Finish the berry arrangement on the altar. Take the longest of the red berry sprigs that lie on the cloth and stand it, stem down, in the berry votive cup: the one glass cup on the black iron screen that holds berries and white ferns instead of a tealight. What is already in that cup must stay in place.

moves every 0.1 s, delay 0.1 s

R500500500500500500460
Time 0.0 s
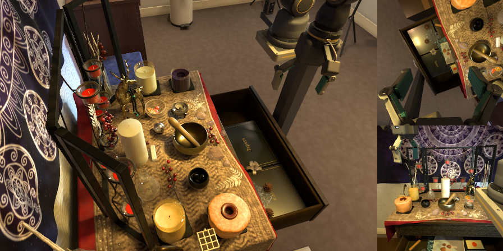C550 R559607368490599491401491507096e536526438

R494503499499502502460
R485508497497505506460
R476514496496508509500
R467519496496509510460
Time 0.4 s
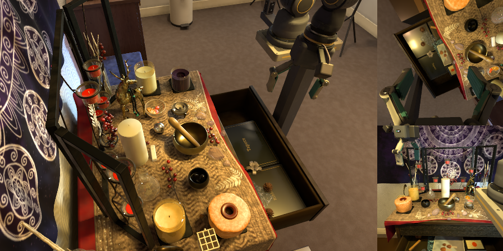C550 R554610367484598489402485513091e537526438

R460523499495509511465
R455525501494509511500
R453525503493509511500
R454525504493509510500
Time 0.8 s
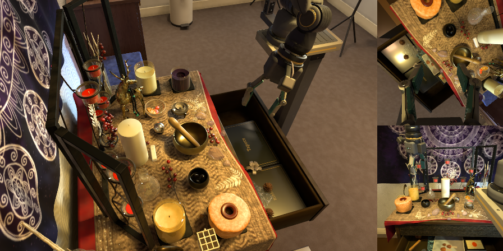C550 R536620367467593486408471528057e538526435

R454526506492508510500e489509495
R454527507491508510500e484513495
R455527507489505507500e480515501
R456528508487501503500e474518510
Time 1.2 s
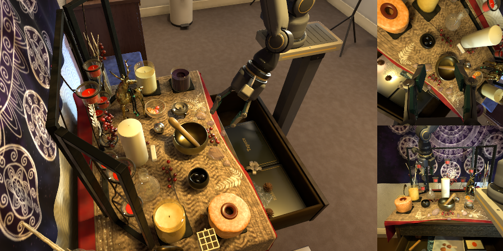C550 R516632369452585480417463543053e534530433

R458530508488496498500e468522520
R459531507491492494500e465527527
R460533506493490492500
R461535505494489491500
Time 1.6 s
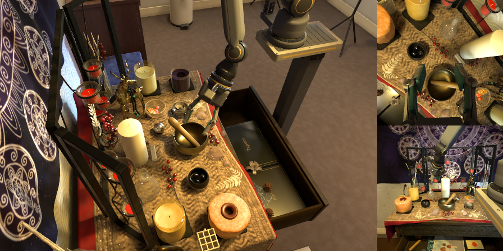C550 R495647373460583462411476540053e517543443

R464537503495489490500
R467540499496489490500
R472540495496489491500
R478536491496488491500
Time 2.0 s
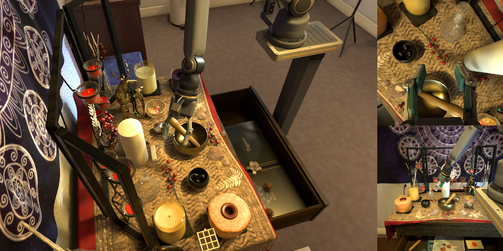C550 R481665372481585451404492525053e509556441

R485528491497489492500
R491520491498491493500
R496513494499495496500
R499505498500498499500
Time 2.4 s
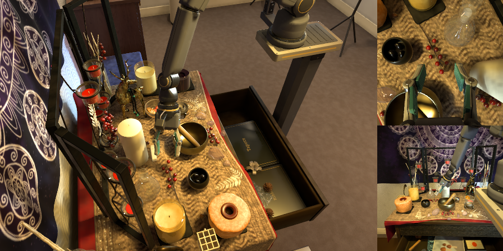C550 R476675369497585447401504512053e509565428

hold
hold
R500502499
R499512497
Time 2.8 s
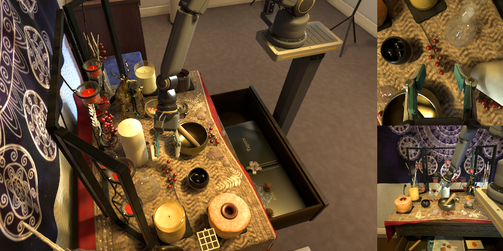C550 R476675369497585447401503512053e508565428

R498522494
R497529492
R497531492500500500471
R498523494
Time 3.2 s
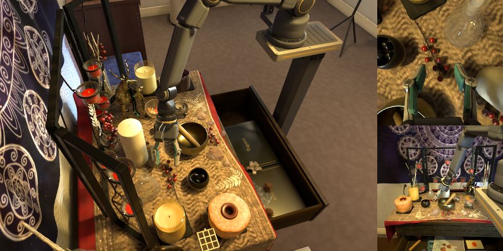C550 R475685366497585447401504512053e507573426

R499512496
hold
R500501500
hold
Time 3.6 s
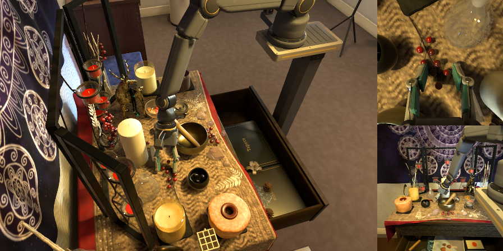C550 R475690365497585447401503512038e506580424

hold
hold
hold
hold
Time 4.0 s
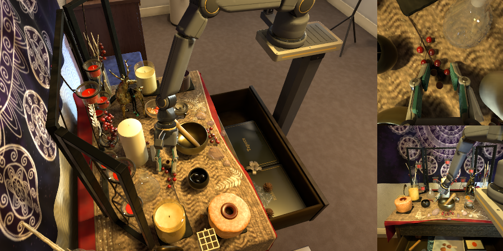C550 R475690365497585447401503512037e506580424

hold
R501496500
R501488500
R501475501500500501500
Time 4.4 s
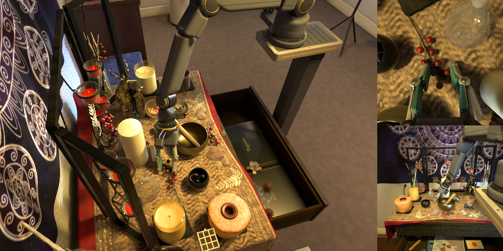C550 R475689365497585447401504512037e506579424

R504465503502499502500
R505459505504498505500
R506456506506497508500
R505466505506497508500
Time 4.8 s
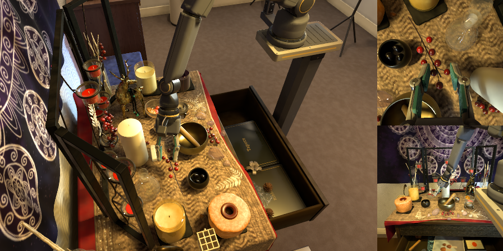C550 R477670367491587451401495509037e513559424

R503484502
hold
hold
hold
R498489501502500506500
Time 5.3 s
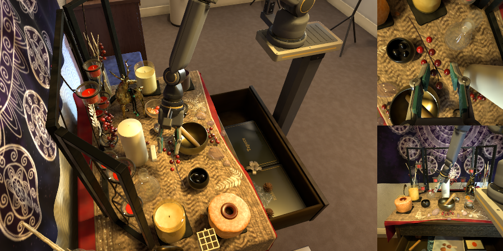C550 R478666367489588454401491508037e516555423

R497478502504499512500
R496473503505498515500
R496472505506498517500
R496471506506498517500
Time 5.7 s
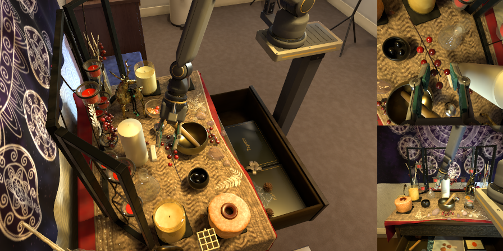C550 R477658368476587458403476505037e520548424

R495470506506498517500
R494471506507498517500
R494471507507498517500
R494471509508498516500
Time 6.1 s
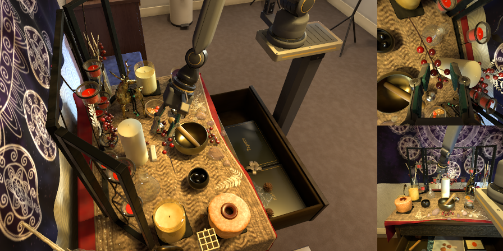C550 R475645371455582465413451499037e528538425

R494472510508498516500
R493472510508498516500
R492472511509498516500
R491473512510498516500
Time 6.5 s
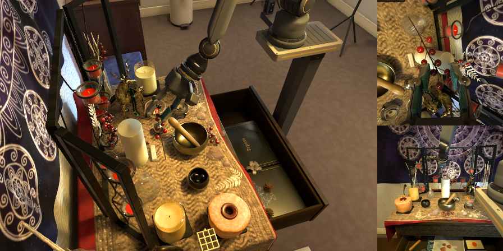C550 R472631376434571473430430487037e540530423

R490474512510497515500
R489475514510497514500
R487476515511498514500
R485479515512498514500
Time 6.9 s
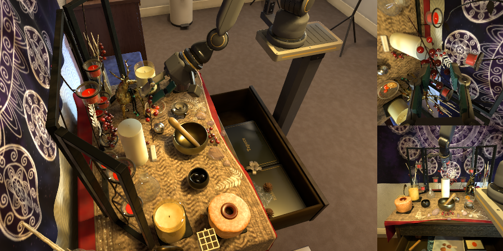C550 R467619382421558480448419473037e545526424

R481482516512498514500
R478489516512498513500
R475497514513498512500
R475507511514498511500
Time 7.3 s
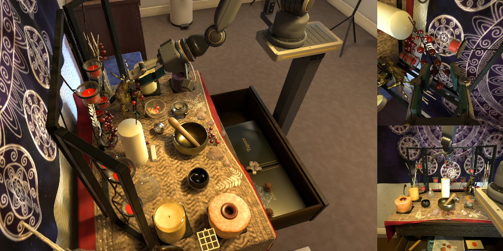C550 R460613388412545486464417458037e545527423

R477515508515499510500
R480518505515499510500
R483519502515499509500
R486518501514500506500
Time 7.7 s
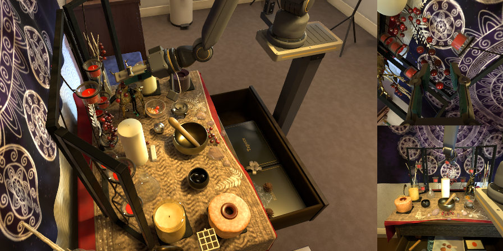C550 R449618392406533493478424438037e538536415

R490515501511500504500
R495509500506500502500
R499503500502500501500
hold
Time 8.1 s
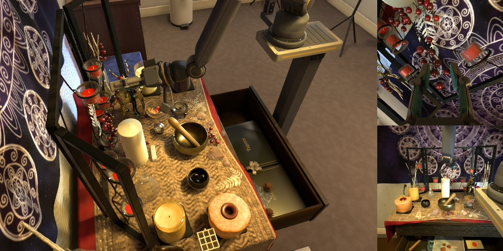C550 R444624392404527498483434427037e534545409

hold
R497510498499500498500
R494521496498500496500
R492526495498501496500
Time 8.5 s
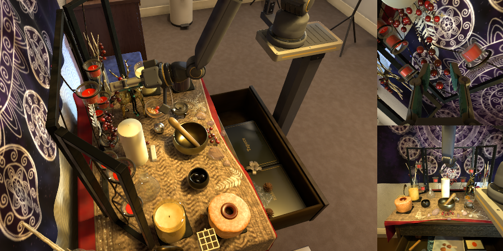C550 R444626392404528498483434427037e533546408

R491527495498501496500
R490525497497501496500
R491522499496501496500
R493519500496501496500
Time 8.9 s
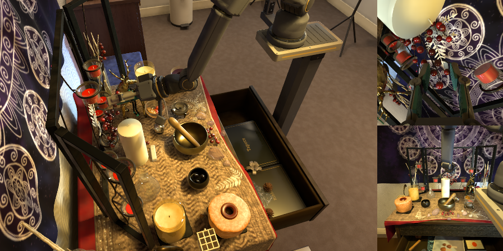C550 R440638390406533498477432430037e528554406

R494516501497500497500
R495514500498500498500
R496511500498501498500
R497508501498501498500
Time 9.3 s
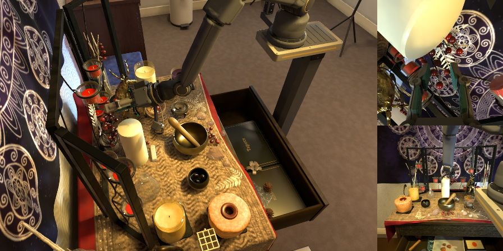C550 R437645390407537497474430433037e524559407

R497506501
R499505500499500499500
R500503500
hold
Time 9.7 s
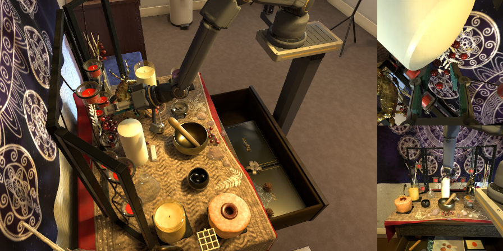C550 R435648390408538497472429436037e523562407

hold
R501501500501500499513
hold
hold
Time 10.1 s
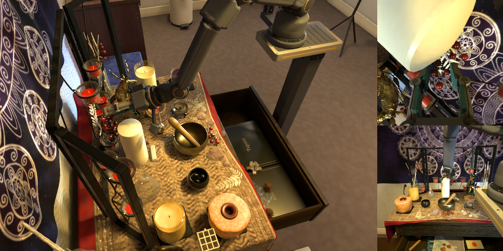C550 R435648390408539498472429435037e523562407

hold
hold
hold
R500498500
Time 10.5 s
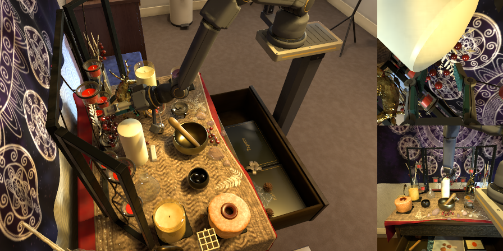C550 R436648390408539498471430435050e523562407

R506495500
R514492500
R523487501499499498500
R530481501498499496540
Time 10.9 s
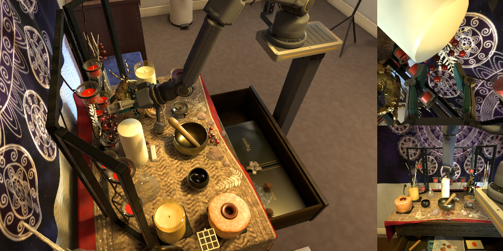C550 R440645390408540497471430435050e525559407

R535476500498500494540
R537473500498500493540
R532475501498500493540
R524479501498500494540
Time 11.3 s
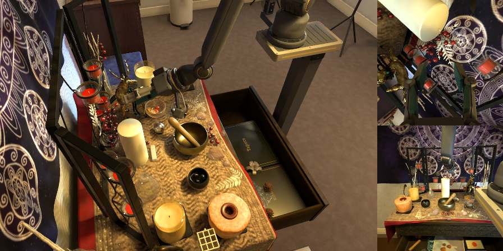C550 R456634391412548495466430437054e534543410

R512488500499500496539
R504496500
R500500500500500500500
hold
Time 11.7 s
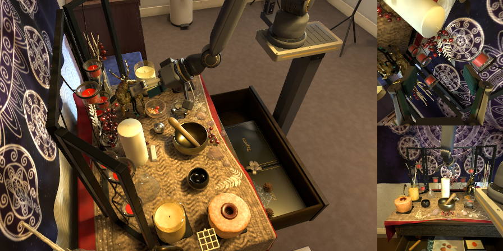C550 R460630391415552494463431438086e540536414

hold
hold
hold
hold
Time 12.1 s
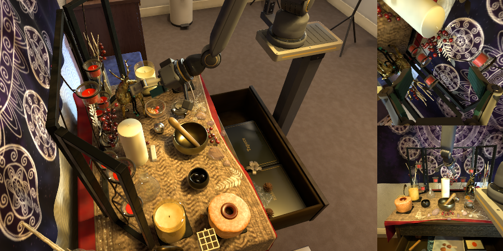C550 R460630391415552494463431438096e540536414

hold
hold
hold
hold
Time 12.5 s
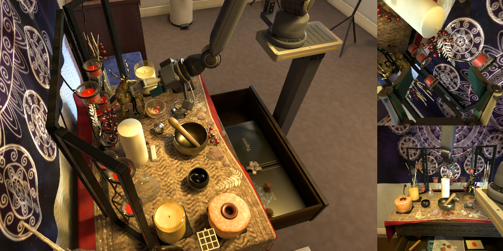C550 R460630391415552494463431438096e540536414

hold
hold
hold
hold
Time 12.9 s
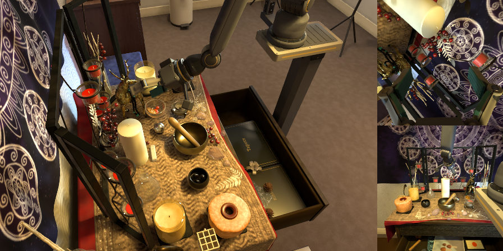C550 R460630391415552494463431438096e540536414

done
